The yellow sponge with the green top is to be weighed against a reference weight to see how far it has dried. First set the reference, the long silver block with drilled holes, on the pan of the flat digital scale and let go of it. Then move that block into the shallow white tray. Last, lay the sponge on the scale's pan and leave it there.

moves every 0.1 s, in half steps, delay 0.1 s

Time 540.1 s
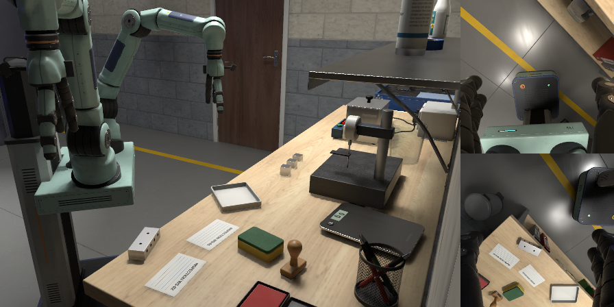C520 R410560436500600500476500597153t500408677i515590678m485590678e390500522 L483585620500600500524500403152t500592677i515409678m485409678e402508656

hold
R510510503500498500500t500504500i500497500m500497500
R522526506500494503500t500507500i500493500m500493500
R533540508499486506500t500510500i500490500m500490500
R537544510499478508500t500510500i500490500m500490500
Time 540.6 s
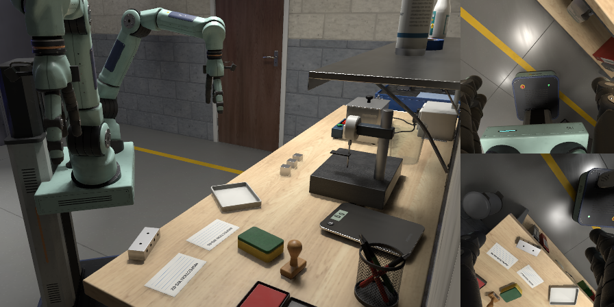C520 R412563436499600500473500596148t500414677i515585679m485585679e390499522 L483585620500600500524500403152t500592677i515409678m485409678e402508656

R538546512497470510500t500509500i500490500m500490500
R538546512495466511500t500507499i500490499m500490499
R540546511495464511500t500506499i500490499m500490499
R538544512495466511500t500506500i500490500m500490500
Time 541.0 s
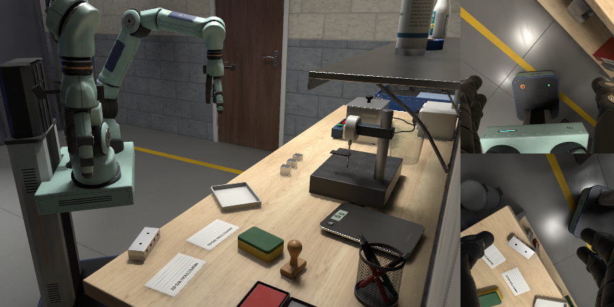C520 R420573439492600497453499588124t500425677i515571678m485571678e390500522 L483585620500600500524500403152t500592677i515409678m485409678e402508656

R538544512495466511500t500507500i500490500m500490500
R538546512494466512500t500508500i500494500m500494500
R538546512493466510500t500508500i500495500m500495500
R538546512491466509500t500508500i500497500m500497500
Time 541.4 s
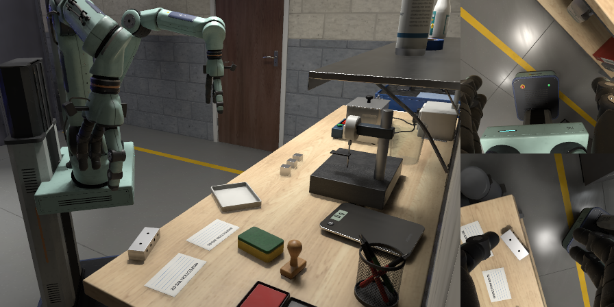C520 R428583441484598490432496574105t500434677i515561678m485561678e391500521 L483585620500600500524500403152t500592677i515409678m485409678e402508656

R537544513491464509500t500500501i500496500m500496500
R539546513491464509500t500508501i500489500m500489500
R538546512490466507500t500499500i500499500m500499500
R537546513490466507500t500503499
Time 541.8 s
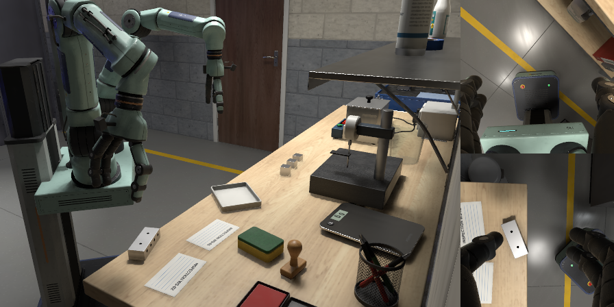C520 R437593443482596480416495554091t500440678i515554678m485554678e391500519 L483585620500600500524500403152t500592677i515409678m485409678e402508656

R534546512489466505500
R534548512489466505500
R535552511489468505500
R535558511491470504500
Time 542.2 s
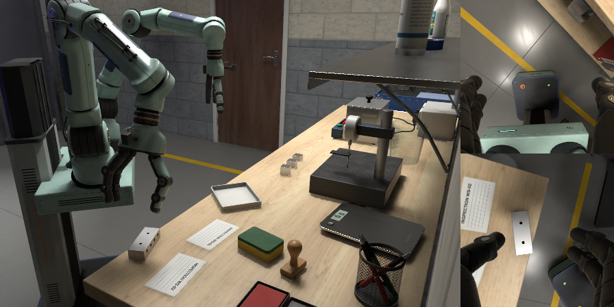C520 R444603445483593469405494532094t500441676i515557678m485557678e392501518 L483585620500600500524500403152t500592677i515409678m485409678e402508656

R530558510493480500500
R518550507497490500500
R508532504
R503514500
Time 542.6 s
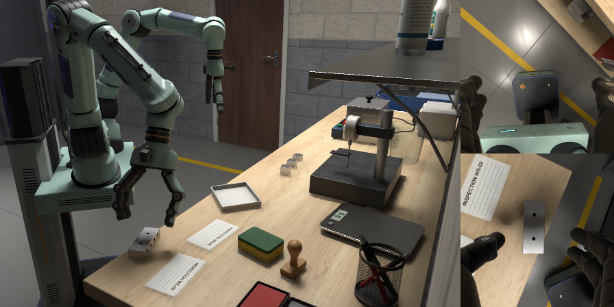C520 R449615446486592463402493520094t500441676i515557678m485557678e394503512 L483585620500600500524500403152t500592677i515409678m485409678e402508656

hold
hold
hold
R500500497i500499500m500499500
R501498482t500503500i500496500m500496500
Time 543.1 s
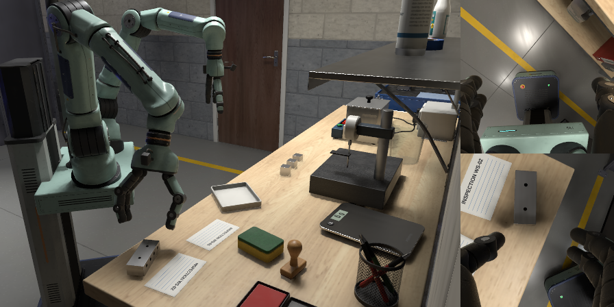C520 R450615446486592463402493520094t500441676i515557678m485557678e395504511 L483585620500600500524500403152t500592677i515409678m485409678e402508656

R504496465t500507500i500493500m500493500
R508496450t500510500i500495500m500495500
R510498443499498498500t500505500i500495500m500495500
R508500450t500505500i500495500m500495500
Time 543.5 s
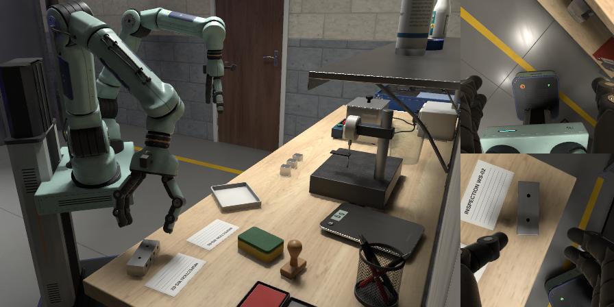C520 R451615440486592463402493520083t500447676i515552678m485552678e396505507 L483585620500600500524500403152t500592677i515409678m485409678e402508656

R506504464t500501500i500499500m500499500
R503504480t500506500i500496500m500496500
Rt500501500i500499500m500499500
Rt500503500i500497500m500497500
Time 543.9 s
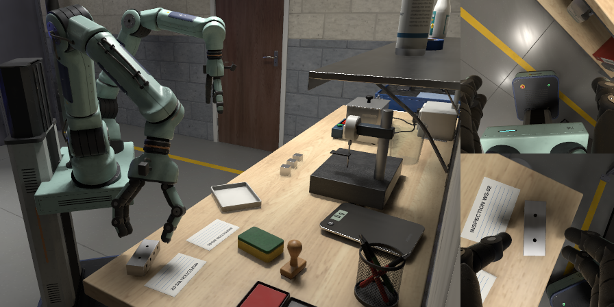C520 R452616432487592463402494519075t500451676i515549678m485549678e397508502 L483585620500600500524500403152t500592677i515409678m485409678e402508656

Rt500499500i500499500m500499500
Rt500502500i500498500m500498500
R501504502t500505500i500496500m500496500
R501508502i500495500m500495500
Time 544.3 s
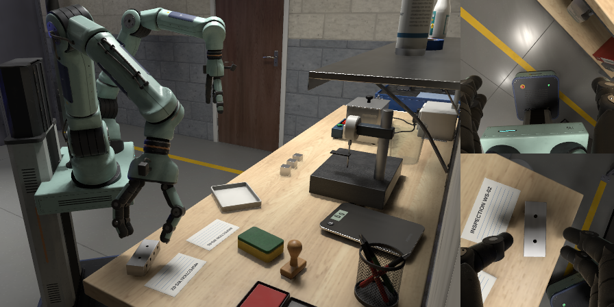C520 R452616432487592463402494519071t500453676i515547678m485547678e397508502 L483585620500600500524500403152t500592677i515409678m485409678e402508656

R500510500t500505500i500495500m500495500
R500512500t500504500i500495500m500495500
R500512500t500501500i500499500m500499500
R500510500t500505499i500496499m500496499
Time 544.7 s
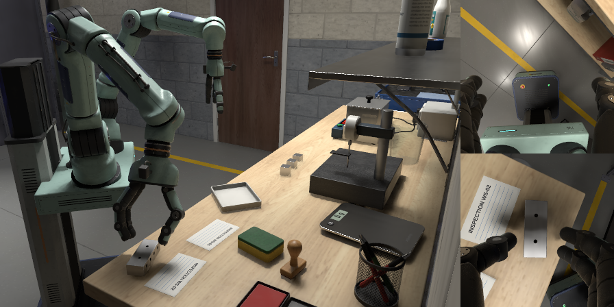C520 R452618432487592463402494519060t500459677i515541678m485541678e398509501 L483585620500600500524500403152t500592677i515409678m485409678e402508656

R500510500t500501500i500499500m500499500
R498512501t500502500i500498500m500498500
R498512501t500506499i500495500m500495500
R500510500t500501500i500499500m500499500
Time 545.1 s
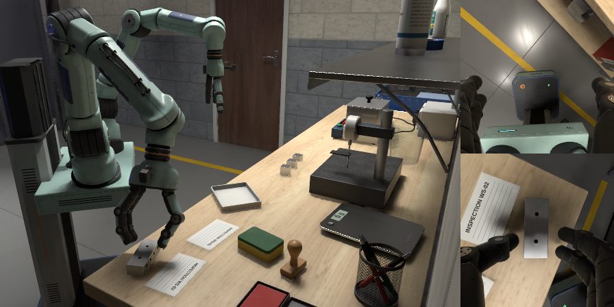C520 R452620432487592463402494519055t500462676i515539678m485539678e398509500 L483585620500600500524500403152t500592677i515409678m485409678e402508656

R500510500t500498500
R500510500t500496501i500501500m500501500
R498510501
R500510500
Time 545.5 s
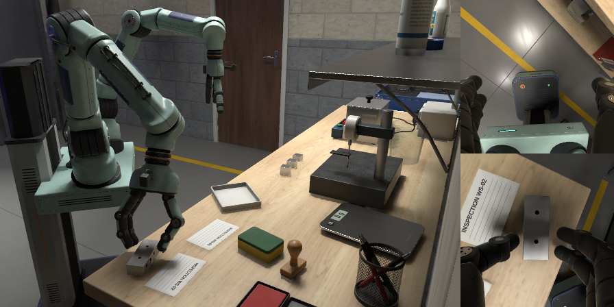C520 R452622432487592463402494519053t500462676i515537678m485537678e399510499 L483585620500600500524500403152t500592677i515409678m485409678e402508656

R501512502e498506487
R501512502
R499510498
R500508500500498500500
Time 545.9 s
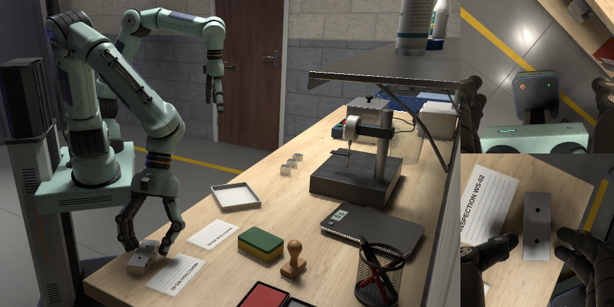C520 R452625432487592463402494519054t500461677i515537678m485537678e398511497 L483585620500600500524500403152t500592677i515409678m485409678e402508656

R500500500500500500500
R500498500500500500500
hold
Rm500500501
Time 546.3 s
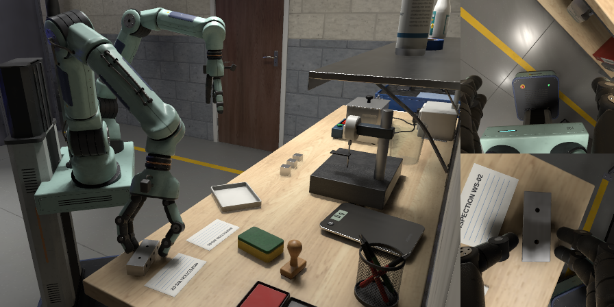C520 R452625432487592463402494519054t500461677i515537678m485537678e399511497 L483585620500600500524500403152t500592677i515409678m485409678e402508656

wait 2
Rt500501500m500499500
R500502500t500504500i500496500m500496500
Rt500508500i500493500m500492500
Rt500510500i500490500m500489500
Rt500504500i500498501m500496500
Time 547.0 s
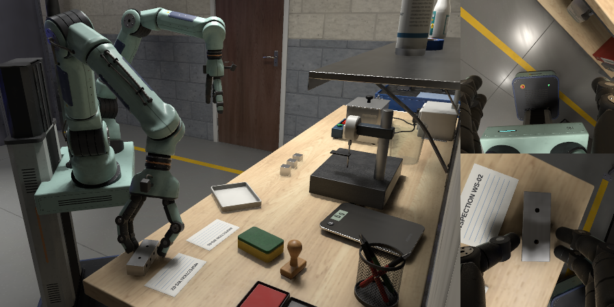C520 R452625432487592463402494519048t500465677i515534678m485536678e399511497 L483585620500600500524500403152t500592677i515409678m485409678e402508656

Rt500506498i500497499m500495498
Rt500513495i500491497m500490496
Rt500522492i500484495m500483495
hold
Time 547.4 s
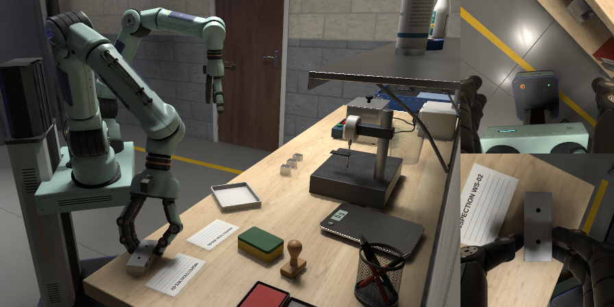C520 R452625432487592463402494519036t500471676i515529677m485530677e399511497 L483585620500600500524500403152t500592677i515409678m485409678e402508656

Rt500522492i500482495m500482495
Rm500481495
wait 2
L500498500
R501490502e500490500 L500488500e500490500
R501474502e500474500 L500474500e500474500
R500456500e500460503 L500458500e500460500
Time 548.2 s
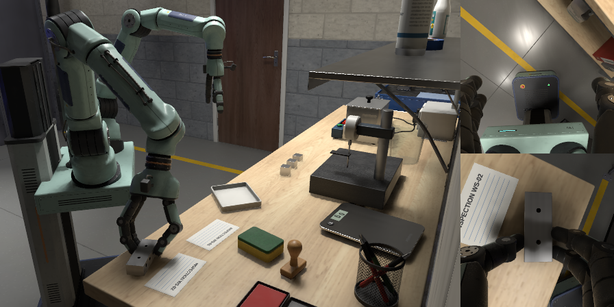C520 R452625432487592463402494519034t500472675i515529677m485529677e399511497 L483584620500600500524500403152t500592677i515409678m485409678e402508656

R500444500e499452506 L498448501e499456498
R500446500e499452506 L500450500e500456500
R500450500e500454503 L501454502e500456500
R500454500e500456500 L501456502e500456500
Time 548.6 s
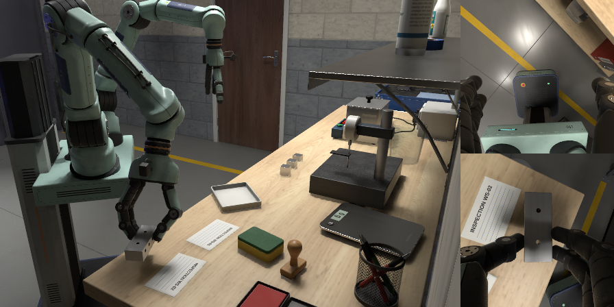C520 R452615432487592463402494519034t500472675i515529677m485529677e398501497 L483574620500600500524500403152t500592677i515409678m485409678e402499656

R500454500e500456500 L500454500e500456500
R498456501e500456500 L500456500e500456500
R498456501e500456500 L498460501e500456500
R500464500e502460496 L498468501e500458500
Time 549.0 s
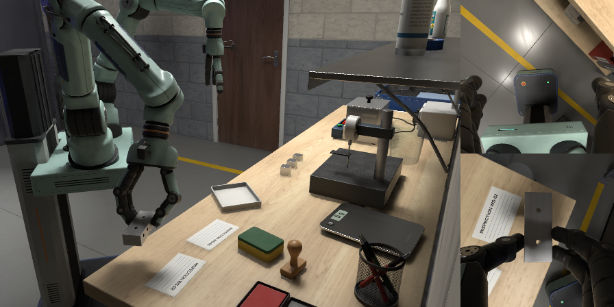C520 R452605432487592463402494519034t500472675i515529677m485529677e398492497 L483564620500600500524500403152t500592677i515409678m485409678e402490656

R500480500e502474493 L500480500e501470502
L500494500
R501498502
hold
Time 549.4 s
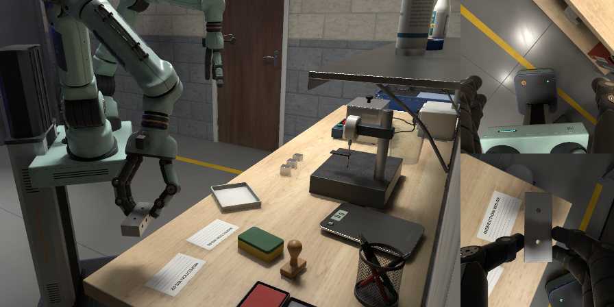C520 R452601432487592463402494519034t500472675i515529677m485529677e399486496 L483560620500600500524500403152t500592677i515409678m485409678e402483656

hold
R503498500
R521500505498498501500
R543502511498496501500
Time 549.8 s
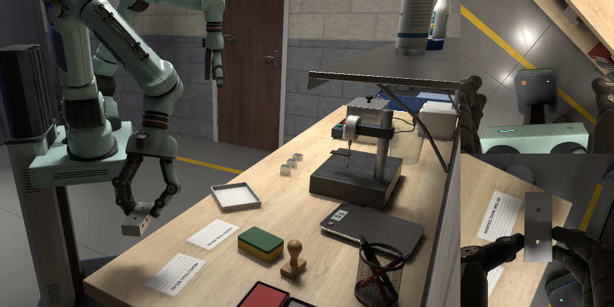C520 R452601432487592463402494519034t500472675i515529677m485529677e399486496 L483560620500600500524500403152t500592677i515409678m485409678e402483656

R569504517500490500500
R586508519500482500500
R593508522500472500500
R594508523500466500500
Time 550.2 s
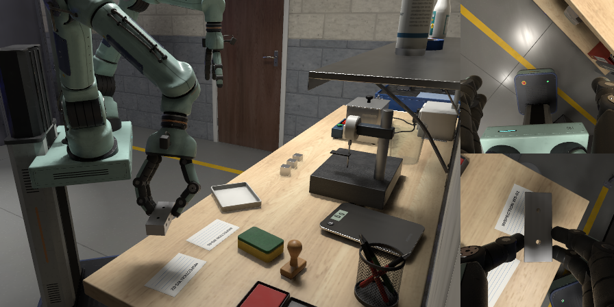C520 R466602435490592462401493512034t500472675i515529677m485529677e404491491 L483560620500600500524500403152t500592677i515409678m485409678e402483656

R594508523499464498500e531530475
R594508523499462498500e531532475
R593508522499462498500e532532479
R593506522499462498500e536532481
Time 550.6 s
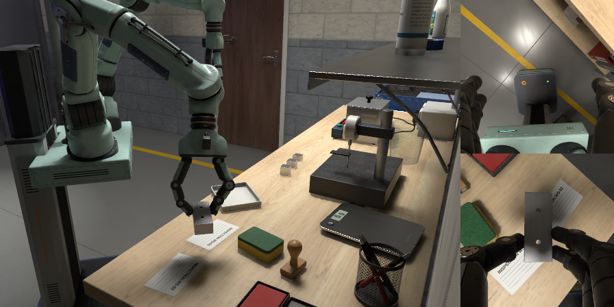C520 R486604439499592461401493486034t500472675i515529677m485529677e411498486 L483560620500600500524500403152t500592677i515409678m485409678e402483656

R593506522499462498500
R593506522499462498500
R593508522499462498500
R593508522499462498500
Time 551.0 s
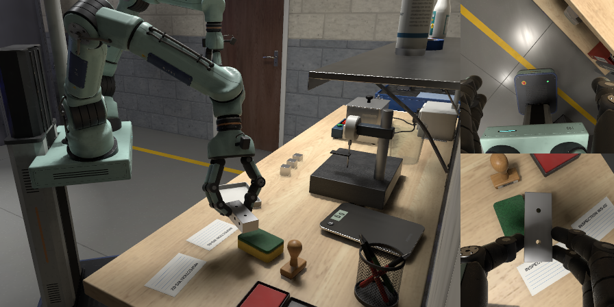C520 R506606444510592462409493459034t500472675i515529677m485529677e419505482 L483560620500600500524500403152t500592677i515409678m485409678e402483656

R593508522499462498500e542544487
R591508520499462498500e544550485
R593508519499462498500
R593506519500462497500
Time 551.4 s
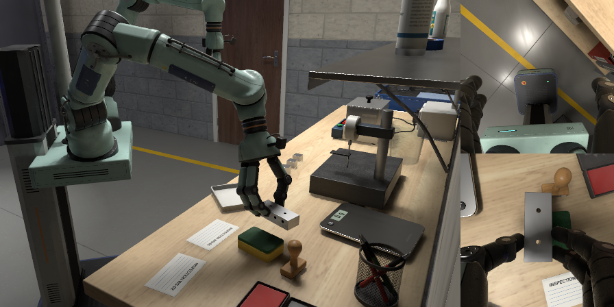C520 R526609448520592466424493436034t500472675i515529677m485529677e429515480 L483560620500600500524500403152t500592677i515409678m485409678e402483656

R593506522500464497500
R593506522499464498500
R594506521499462498500
R593508519499464498500
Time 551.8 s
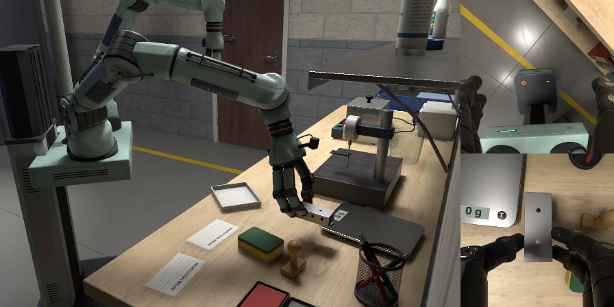C520 R546611453528592473444493418034t500472675i515529677m485529677e440526480 L483560620500600500524500403152t500592677i515409678m485409678e402484656

R585508518499470498500e557568520
R575508515499476498500
R567510513500482497500
R557514513500488497500
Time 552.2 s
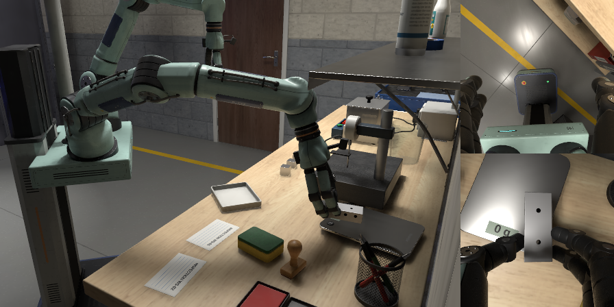C520 R564613457533592480464493407034t500472675i515529677m485529677e454540485 L483560620500600500524500403152t500592677i515409678m485409678e402483656

R545516511499494498500
R539516509499496498500
R532518506
R520526503
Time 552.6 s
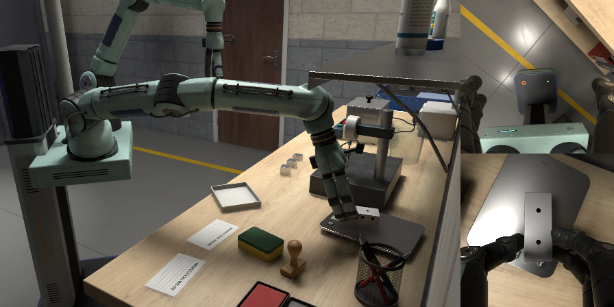C520 R574617459535592483470494405034t500472675i515529677m485529677e465553496 L483560620500600500524500403152t500592677i515409678m485409678e402483656

R510524500
R504512499
hold
hold
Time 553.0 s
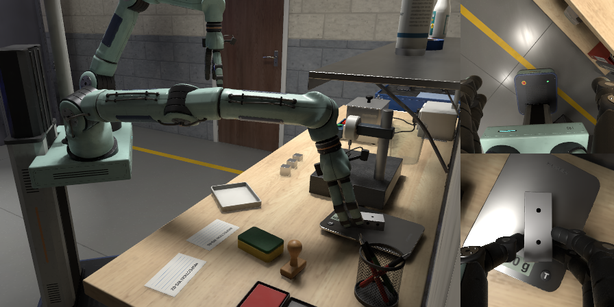C520 R577621459535592483470494405034t500472675i515529677m485529677e469559501 L483560620500600500524500403152t500592677i515409678m485409678e402483656

R500502500t500517494i500485495m500486496
Rt500507498i500494499m500494499
Rt500499500i500501500m500501500
hold
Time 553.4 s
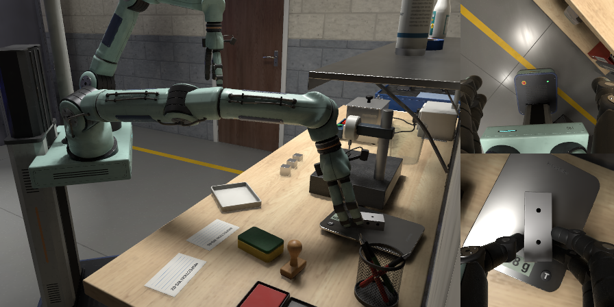C520 R577621459535592483470493405035t500472676i515529677m485529677e469559501 L483560620500600500524500403152t500592677i515409678m485409678e402483656

Ri500501500m500501500
Rt500499500i500501500m500501500
Rt500498500i500502500m500503500
R500502500t500497500i500504500m500504500
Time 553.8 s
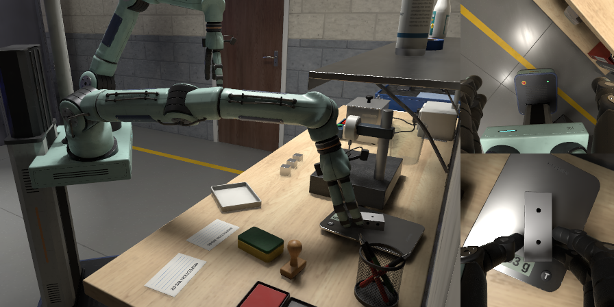C520 R577621460535592483470493405038t500470676i515531678m485531677e469559500 L483560620500600500524500403152t500592677i515409678m485409678e402483656

Ri500503500m500505501
Ri500501500
R500500500m500504501
R497488500t500495500i500504500m500509501
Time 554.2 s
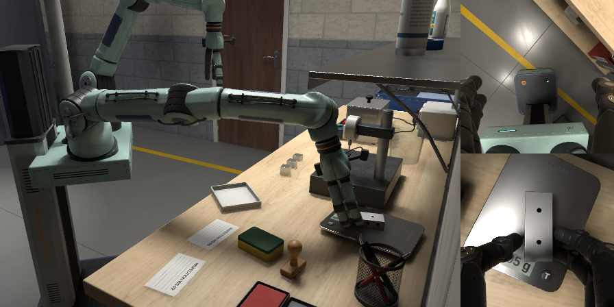C520 R577621460535592483470493405044t500467676i515534678m485533677e469559500 L483560620500600500524500403152t500592677i515409678m485409678e402483656

R494474499t500493500i500505500m500511500
R490468500i500505500m500506500
R488472504t500496501m500499500
R491484501
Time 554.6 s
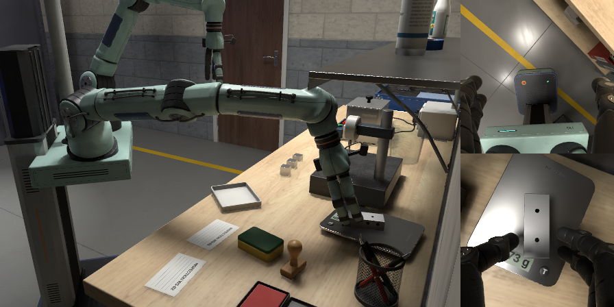C520 R576617460535592482470493405057t500461676i515538678m485543678e467555498 L483560620500600500524500403152t500592677i515409678m485409678e402483656

hold
hold
R500498503
hold
